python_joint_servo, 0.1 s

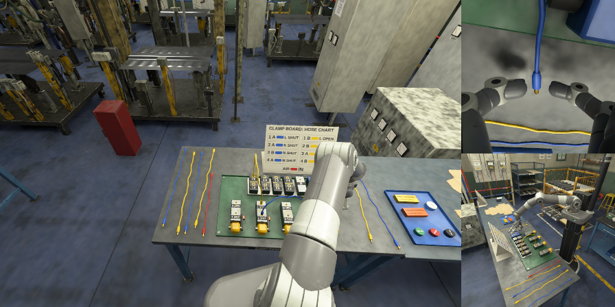R joints 39 78 -24 64 21 44 -71, 479 -559 25, 2 -11 -99, 99 -15 4, 27, tips 0 -27 158, 30 122 159, 0 24 160, -30 123 159. Torso joints 983. Base. Head -13 45. Camera 19 138 995, 69 -16 -71, -22 -97 0
arm.servo_j([0.679, 1.356, -0.416, 1.119, 0.366, 0.775, -1.245])
arm.gripper.move(0.027)
arm.move_thumb(0.000, -0.027, 0.158)
arm.move_index(0.030, 0.122, 0.159)
arm.move_middle(0.000, 0.024, 0.160)
arm.move_ring(-0.030, 0.123, 0.159)
torso.move(0.983)
base.move(0.000, 0.000, 0.000)
head.move(-0.225, 0.789)

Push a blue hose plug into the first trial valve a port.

arm.servo_j([0.712, 1.397, -0.395, 1.053, 0.343, 0.830, -1.285])
arm.move_thumb(0.000, -0.026, 0.158)
arm.move_index(0.030, 0.126, 0.156)
arm.move_middle(0.000, 0.025, 0.160)
arm.move_ring(-0.030, 0.125, 0.157)
